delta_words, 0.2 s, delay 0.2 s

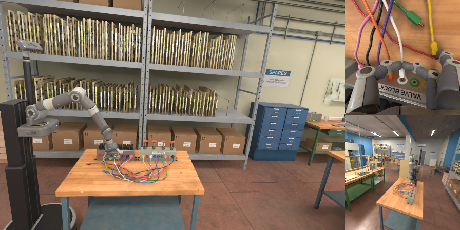R -470 870 1625, 23 97 11, -97 24 -7, 0, tips 0 -13 159, 30 95 176, 0 8 161, -30 95 177. Base. Camera 925, 2 24 97, 100 -8 0

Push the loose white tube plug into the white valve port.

R left 1 away 8 tipaway 0t500516489i500500500m500475482r500500500 B500500500
